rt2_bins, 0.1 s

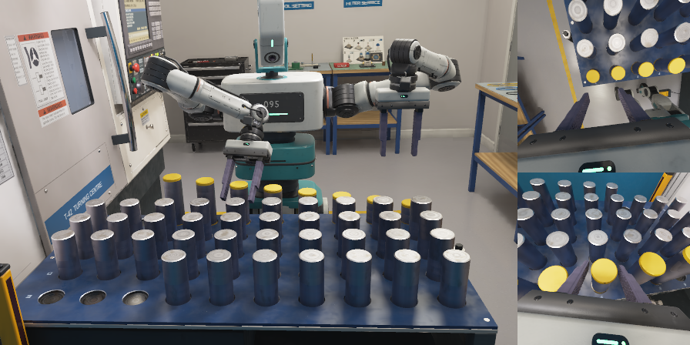R 429 -86 82, 69 -18 -71, -25 -97 0, 70. L 386 349 192, 0 0 -100, 0 -100 0, 70. Camera 1624 85 579, -94 -9 -34, -8 100 -4

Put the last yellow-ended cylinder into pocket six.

0 128 128 145 128 129 128 116 128 128 128 128 128 128 116
